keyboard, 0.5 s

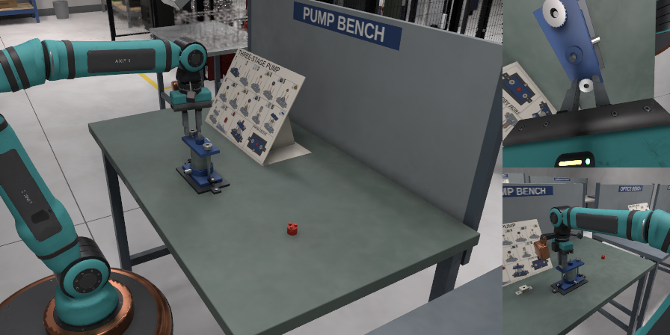R -173 560 1288, 0 100 0, -93 -1 -37, 24. Camera 694, 0 47 88, 100 0 0

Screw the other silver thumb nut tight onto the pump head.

> e60 x24
